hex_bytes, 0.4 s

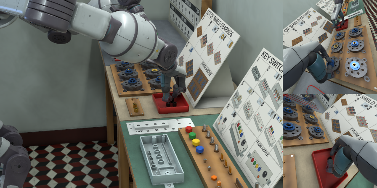R 111 705 1569, 0 100 0, 59 0 81, 7, tips 24 38 133, 26 78 136, 9 54 90. L 14 645 1943, 1 100 0, -71 1 71, 6, tips 24 -38 134, 27 -74 136, 9 -55 82. Base. Camera 707, 0 40 92, 100 1 0

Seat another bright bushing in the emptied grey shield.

8007F3783800800800EFF800800800800800800800800800800800800800800800FFF800800800800800800800800800800800800
